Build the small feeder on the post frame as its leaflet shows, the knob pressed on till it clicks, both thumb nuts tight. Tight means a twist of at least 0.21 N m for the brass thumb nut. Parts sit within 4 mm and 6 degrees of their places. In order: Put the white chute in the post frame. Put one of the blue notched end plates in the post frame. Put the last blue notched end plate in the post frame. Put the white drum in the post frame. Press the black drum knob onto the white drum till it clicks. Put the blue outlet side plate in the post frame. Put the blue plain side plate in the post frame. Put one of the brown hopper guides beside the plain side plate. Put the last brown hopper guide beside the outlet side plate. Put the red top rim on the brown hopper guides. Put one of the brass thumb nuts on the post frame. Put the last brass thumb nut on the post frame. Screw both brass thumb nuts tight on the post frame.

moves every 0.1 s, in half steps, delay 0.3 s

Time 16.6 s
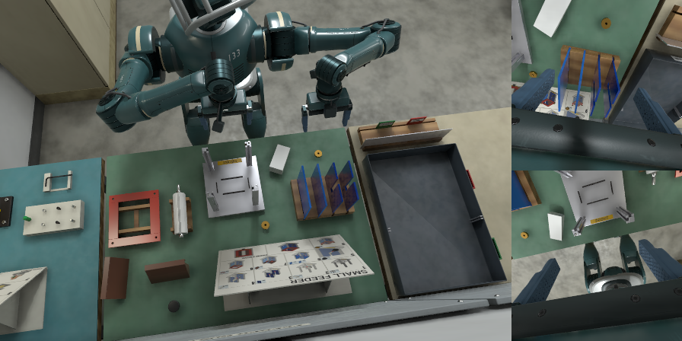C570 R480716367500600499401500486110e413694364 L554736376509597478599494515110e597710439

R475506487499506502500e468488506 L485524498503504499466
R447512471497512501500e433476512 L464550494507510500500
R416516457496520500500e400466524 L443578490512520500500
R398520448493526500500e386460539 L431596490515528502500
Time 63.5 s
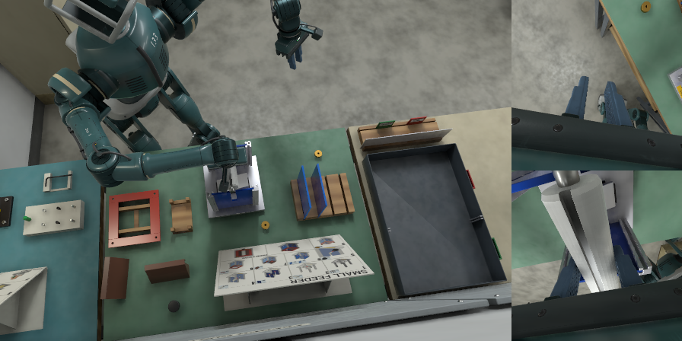C570 R479755353496597525401500484043e406707331 L534736435522597490441505419024e495691510

R500510500
R500510500
R500510500
hold
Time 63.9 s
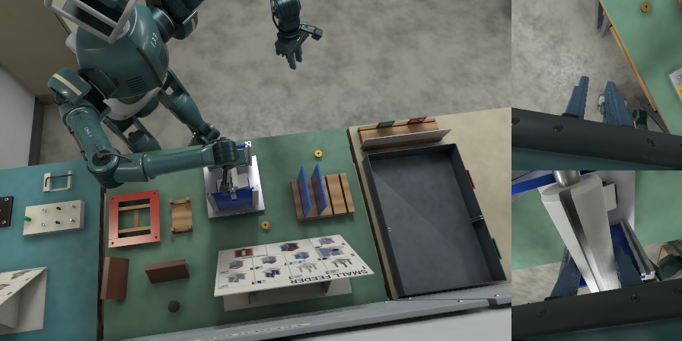C570 R479757353496597525401500484043e407708330 L534736435522597490441505419024e495691510

hold
hold
R498520500
R498544500
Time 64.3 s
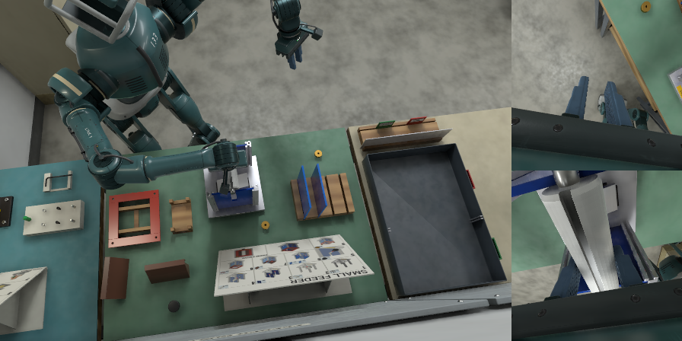C570 R479760353496597525401500484043e407709330 L534736435522597490441505419024e495691510

R498564500
R500568500
R500566500
R498558500500500500500
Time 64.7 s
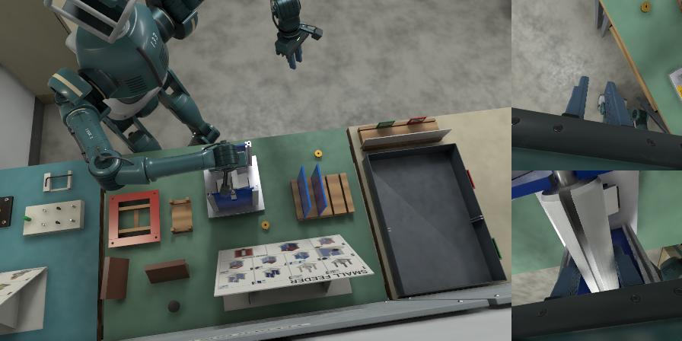C570 R479764353496597525401500484043e406711329 L534736435522597490441505419024e495691510

R498544500
R498530500
hold
R500502500
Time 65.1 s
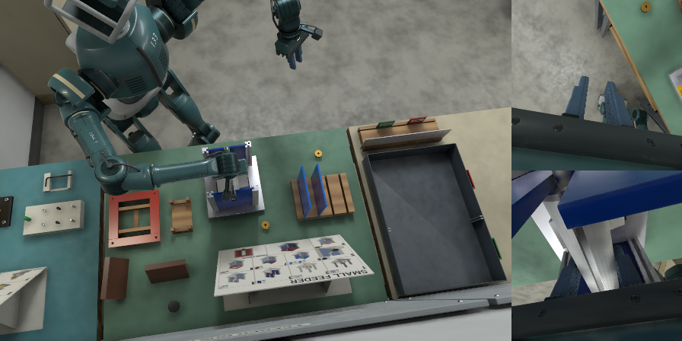C570 R479778353496597525401500484043e407718328 L534736435522597490441505419024e495691510

hold
hold
R500500500500500500515
hold
hold
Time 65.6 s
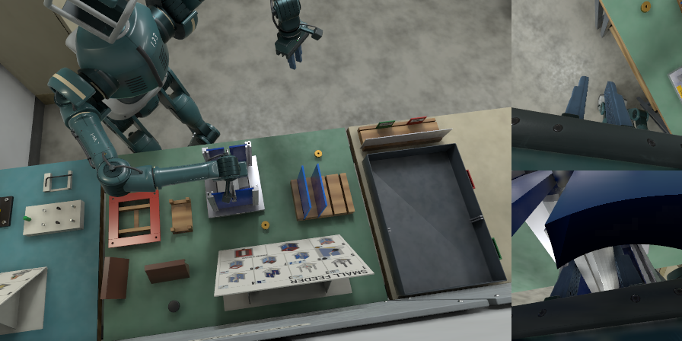C570 R479782353496597525401500484043e407720328 L534736435522597490441505419024e495691510

hold
hold
hold
hold
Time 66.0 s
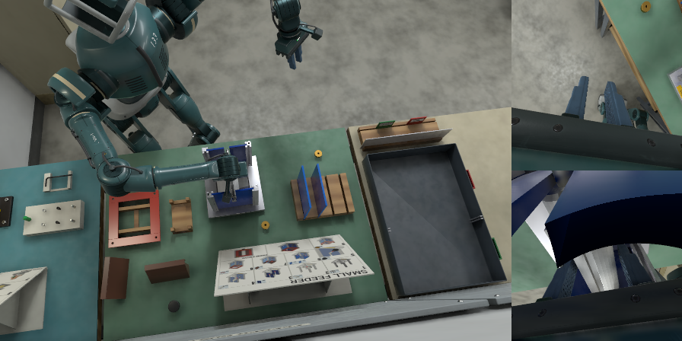C570 R479782353496597525401500484058e407720328 L534736435522597490441505419024e495691510

hold
R500472500e498478502
R500438500
R500402500
R500382500
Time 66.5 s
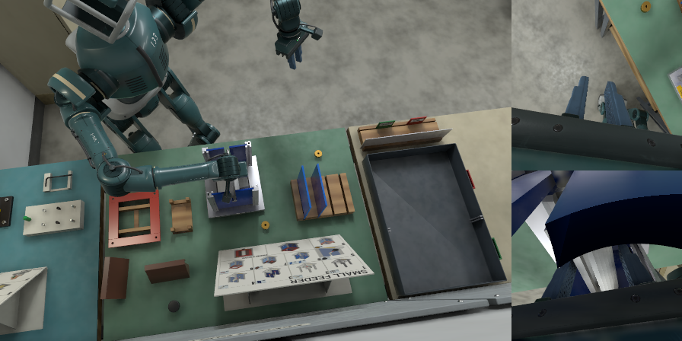C570 R479782353496597525401500484058e407720328 L534736435522597490441505419024e495691510

R500370500
R500372498498502500504
R496386489496514499500
R491406475494526499500e481448508
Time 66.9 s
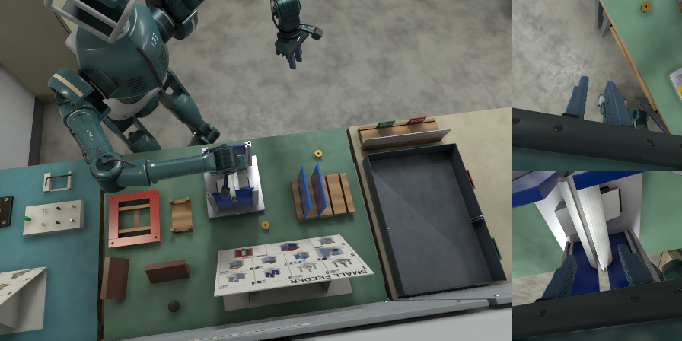C570 R479764353496597525401500484058e406711329 L534736435522597490441505419024e495691510

R479434449491534498500
R468456427489536496500
R457484403489544494500
R449502386490554492500
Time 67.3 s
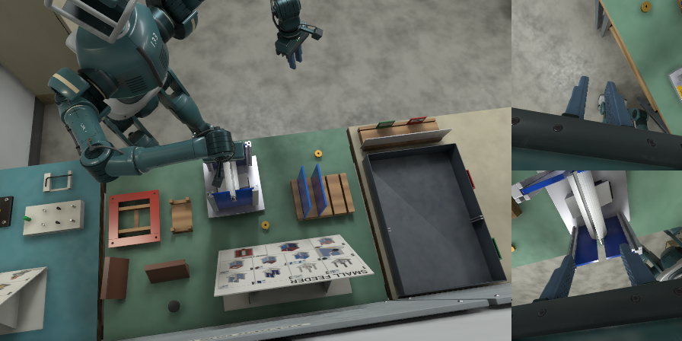C570 R478740350499597523400501494062e405700332 L534736435522597490441505419024e495691510

R446520379492564490500
R448530380491570486500e409510466
R451538384492574483500
R452540388495576478500
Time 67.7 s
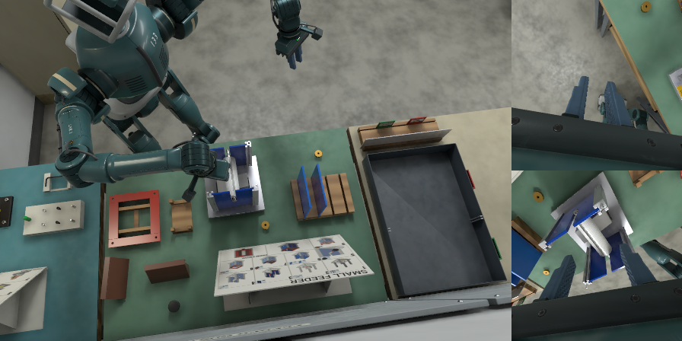C570 R469735332510599514403506525062e391697326 L534736435522597490441504419024e495691510

R452546391499576476500
R455548393500576473500
R455552395504576471500
R455554395507574468500
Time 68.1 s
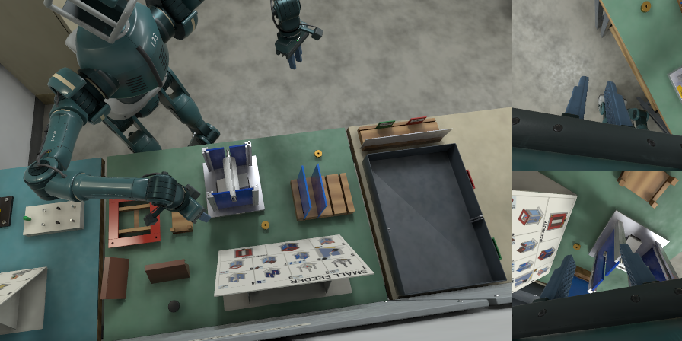C570 R459742307526597500431518570062e372701319 L534736435522597489441504419024e495691510

R453558395509568467500
R453562395511564465500e443536502
R454568397511558465500
R457570401511552467500
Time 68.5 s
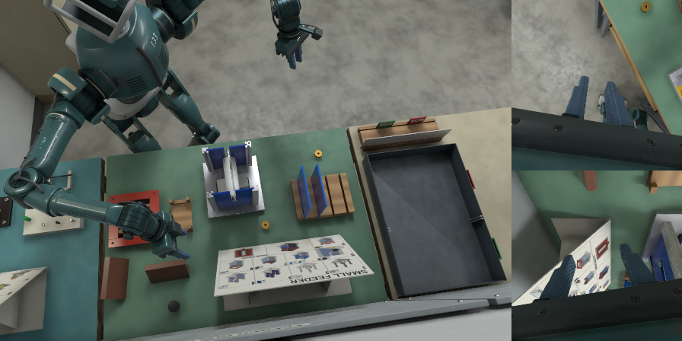C570 R449753285541590484482525595062e356710317 L534736435522597489441504419024e495691510

R457578405512544469500
R461578410512538471500
R466570427511530475500
R477552448506522482500
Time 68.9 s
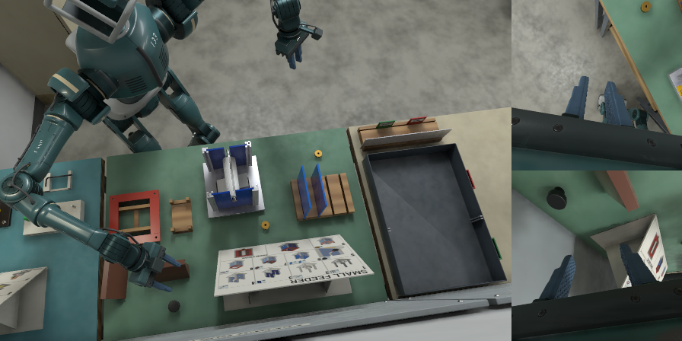C570 R440767264553580471528515595062e346718317 L533736435522597490441505419024e495691510

R488530472502512491500
hold
hold
R500500502500500500500
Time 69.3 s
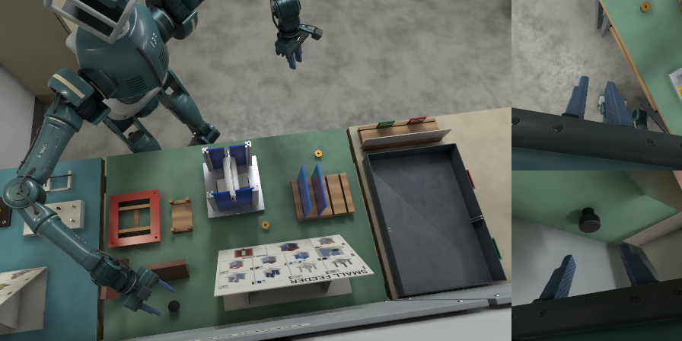C570 R432781249559573465550501586062e345725317 L534736435522597490441505419024e495691510

R502504500
R512522498
R522544495
R527560492502500500500
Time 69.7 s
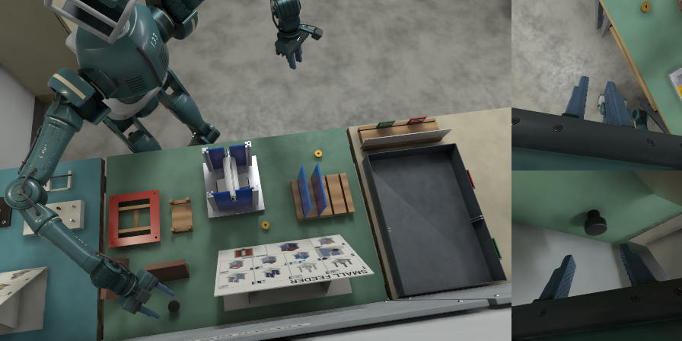C570 R432783247559572464552500585062e346726316 L534736435522597490441505419024e495691510

R525562491
R519554492
R513540493
R507522494
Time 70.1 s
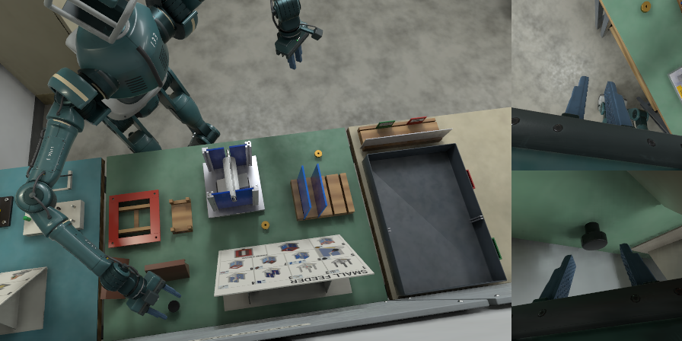C570 R436792246559572465552500586062e351729315 L534736435522597490441505419024e495691510

hold
hold
R500498500500500500460
R500500500500500500460
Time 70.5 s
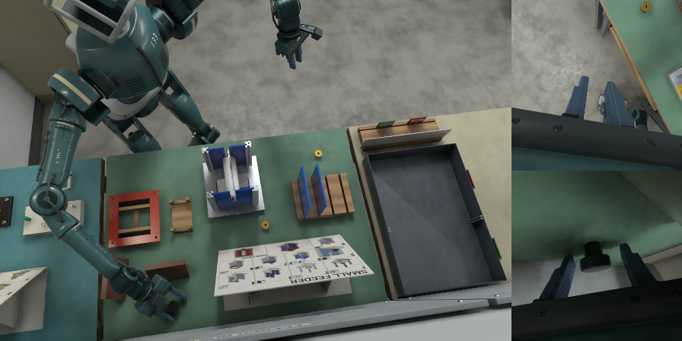C570 R439799245559572464552500586062e357733315 L534736435522597490441505419024e495691510

R500500500500500500460
R500500500500500500460
R500500500500500500461
hold
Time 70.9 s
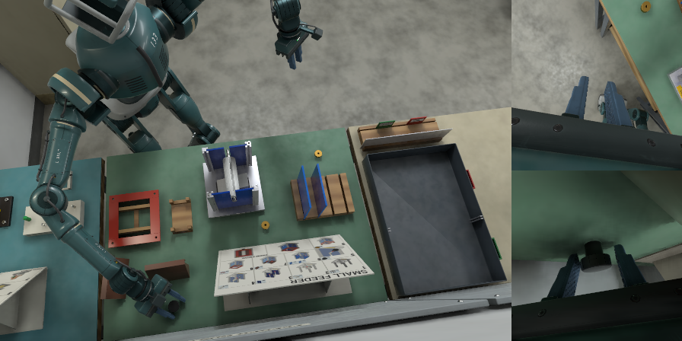C570 R439799245559572464552500586044e357733315 L534736435522597490441505419024e495691510

hold
hold
R500470500498498500500
R501436504494496501500
R501402514491494504500e468446503 Le500500500
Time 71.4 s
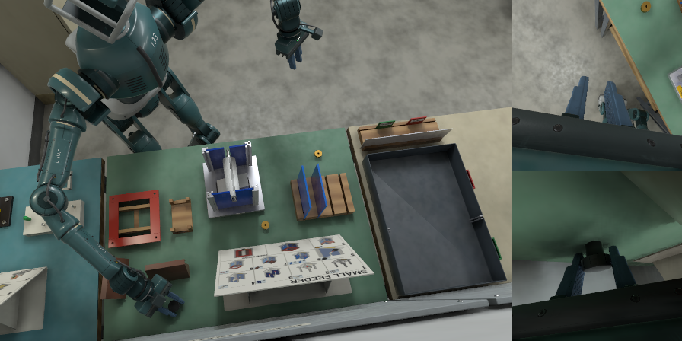C570 R439799245559572464552500586034e357733315 L534736435522597490441505419024e495691510

R502386528489490506500e460444506
R504380546488488509500e455448510
R505390562486486509500
R508400578484486510500
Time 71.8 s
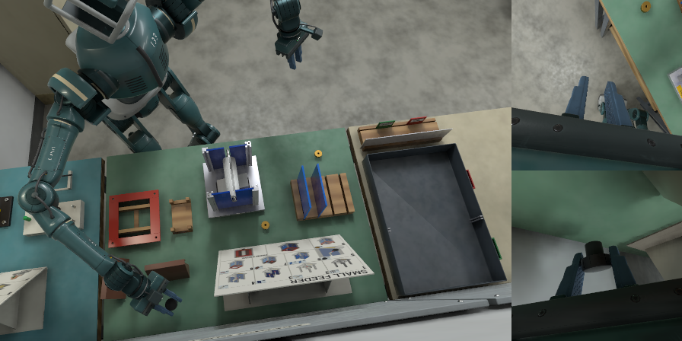C570 R439785247559571463549505587034e353727315 L534736435522597490441505419024e495691510

R510408588484486512500
R513418599482484512500
R515426607482482512500
R514436614481482514500
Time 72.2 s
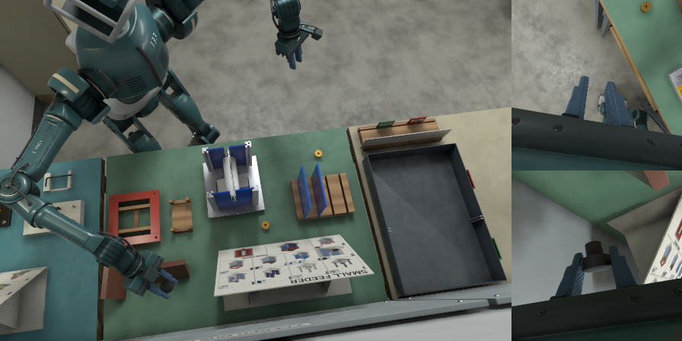C570 R440762260558571460540517590034e344719317 L534736435522597490441505419024e495691510

R516444615479480517500e501476504
R517450619477478517500e511472502
R517458621476476519500e518466500
R518466623474476522500e535458499
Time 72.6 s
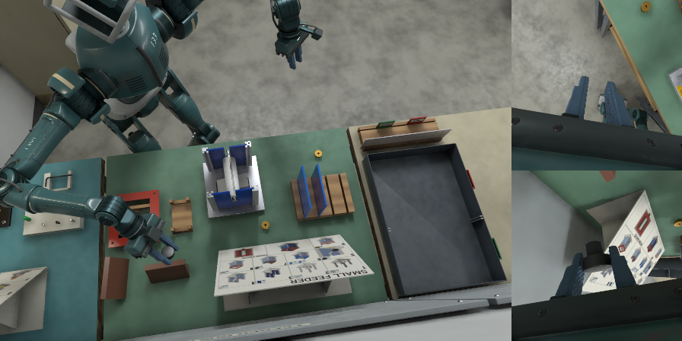C570 R443747283557570457527533590034e339716319 L534736435522597490441505419024e495691510

R520472625472474522500e545448501
R523478626470472525500
R521484626471472527500
R523490628469472527500
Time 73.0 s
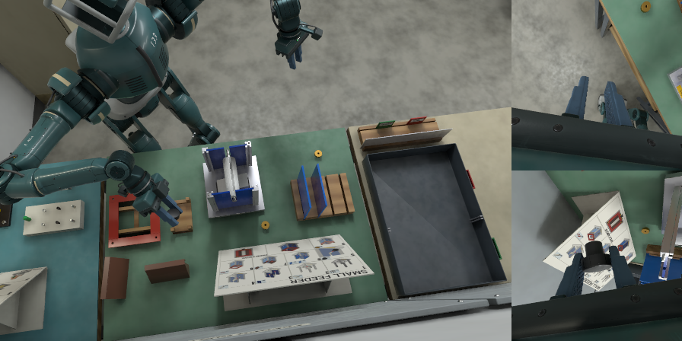C570 R446739307554570453506552585034e342709320 L533736435522597490441505419024e495691510

R523496628469470527500e600422530
R525506628467470529500e613420543
R524512624468470531500e621426558
R526522623468470533500e630436573
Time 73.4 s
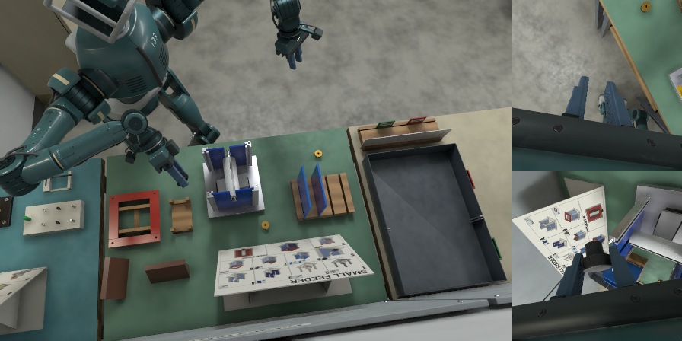C570 R451735334551568448479569570034e357696321 L534736435522597490441505419024e495691510

R528530621470470533500e630450585
R529542617472472531500e630468593
R532550612472472531500e626486602
R533564606474472530500e620506605
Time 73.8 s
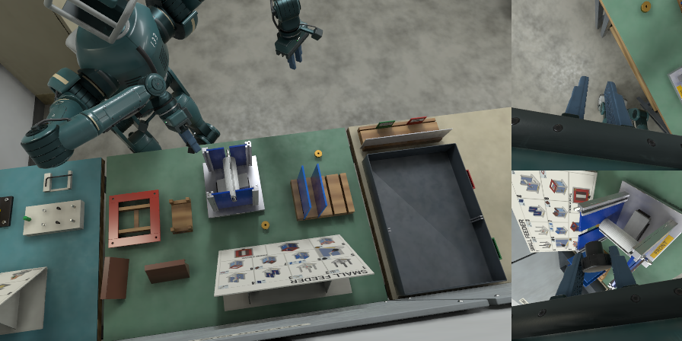C570 R456738360548567443450574545034e382680333 L534736435522597490441505419024e495691510

R532576595476474530500
R535590580477476527500
R538598564479478527500
R537602537481480525500
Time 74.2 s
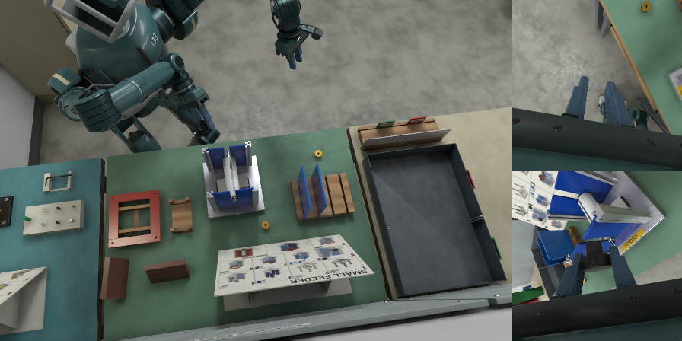C570 R463750382544565438428567519034e409677354 L534736435522597490441505419024e495691510

R533596509484482522500e554572532
R528578476487484517500e533566491
R525558452491488514500e514556460
R520534439492490512500e498540443
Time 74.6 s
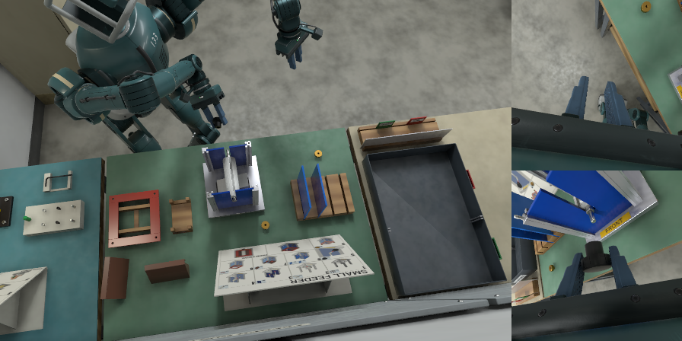C570 R471770393541563434415553498034e427688373 L534736435522597490441505419024e495691510

R512514440494494509500e489518449
R506502460
R501500485
hold
